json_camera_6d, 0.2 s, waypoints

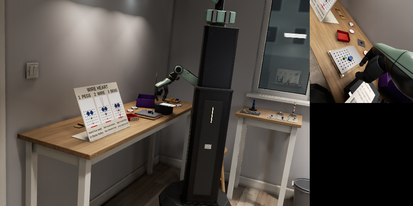R 43 -33 2390, -7 98 20, -100 -6 -6, 13, tips 19 34 149, 20 79 150, 8 52 90, -13 49 80. Base. Camera 581, 9 -98 -20
{"arm": {"position": [0.043, -0.033, 2.390], "rotation": [0.047, 0.202, -0.978, -0.997, -0.055, -0.059], "gripper": 0.013, "thumb": [0.019, 0.034, 0.149], "index": [0.020, 0.079, 0.150], "middle": [0.008, 0.052, 0.090], "ring": [-0.013, 0.049, 0.080]}, "base": [0.000, 0.000, 0.000]}

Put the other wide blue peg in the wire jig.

{"arm": {"position": [0.067, -0.048, 2.429], "rotation": [0.012, 0.205, -0.979, -0.999, -0.039, -0.020], "gripper": 0.018, "thumb": [0.019, 0.029, 0.149], "index": [0.019, 0.084, 0.150], "middle": [0.007, 0.052, 0.089], "ring": [-0.013, 0.049, 0.080]}, "base": [0.000, 0.000, 0.000]}
